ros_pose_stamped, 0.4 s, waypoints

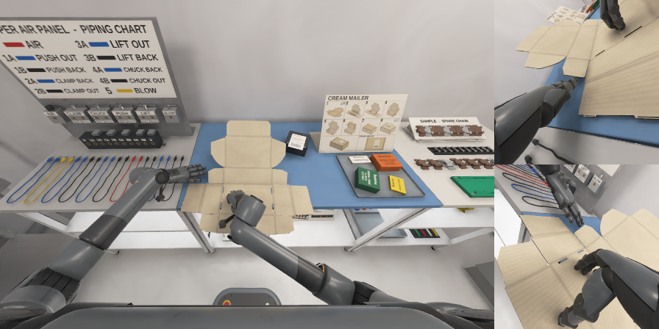R 435 48 879, 0 3 -100, 93 37 1, 83, tips 17 -3 123, 28 96 125, 6 97 124, -17 97 121. L 584 289 859, 24 4 -97, -61 78 -12, 29, tips 60 -103 74, 33 -143 97, 6 -153 101, -22 -142 101. Base. Head 0 49. Camera 125 0 1515, 66 0 -75, 0 -100 0
right_pose: {position: {x: 0.4350, y: 0.0483, z: 0.8787}, orientation: {x: -0.563, y: -0.826, z: -0.013, w: 0.010}}
right_gripper: {position: 0.0833}
right_thumb: {thumb_x: 0.0172, thumb_y: -0.0028, thumb_z: 0.1232}
right_index: {index_x: 0.0281, index_y: 0.0965, index_z: 0.1247}
right_middle: {middle_x: 0.0056, middle_y: 0.0975, middle_z: 0.1244}
right_ring: {ring_x: -0.0170, ring_y: 0.0966, ring_z: 0.1211}
left_pose: {position: {x: 0.5840, y: 0.2893, z: 0.8590}, orientation: {x: -0.328, y: 0.937, z: -0.022, w: 0.121}}
left_gripper: {position: 0.0288}
left_thumb: {thumb_x: 0.0598, thumb_y: -0.1027, thumb_z: 0.0738}
left_index: {index_x: 0.0333, index_y: -0.1426, index_z: 0.0966}
left_middle: {middle_x: 0.0056, middle_y: -0.1534, middle_z: 0.1011}
left_ring: {ring_x: -0.0216, ring_y: -0.1416, ring_z: 0.1005}
base: {forward: 0.0000, left: 0.0000, turn_left: 0.000}
head: {pan: -0.001, tilt: 0.849}

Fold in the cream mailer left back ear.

right_pose: {position: {x: 0.4335, y: 0.0474, z: 0.8656}, orientation: {x: -0.562, y: -0.827, z: 0.004, w: 0.027}}
right_gripper: {position: 0.0853}
right_thumb: {thumb_x: 0.0173, thumb_y: -0.0030, thumb_z: 0.1232}
right_index: {index_x: 0.0280, index_y: 0.0965, index_z: 0.1242}
right_middle: {middle_x: 0.0056, middle_y: 0.1009, middle_z: 0.1263}
right_ring: {ring_x: -0.0175, ring_y: 0.0967, ring_z: 0.1212}
left_pose: {position: {x: 0.5497, y: 0.2492, z: 0.8753}, orientation: {x: -0.332, y: 0.935, z: 0.005, w: 0.127}}
left_gripper: {position: 0.0281}
left_thumb: {thumb_x: 0.0573, thumb_y: -0.1033, thumb_z: 0.0739}
left_index: {index_x: 0.0334, index_y: -0.1425, index_z: 0.0967}
left_middle: {middle_x: 0.0056, middle_y: -0.1534, middle_z: 0.1008}
left_ring: {ring_x: -0.0216, ring_y: -0.1444, ring_z: 0.0967}
head: {pan: -0.003, tilt: 0.849}
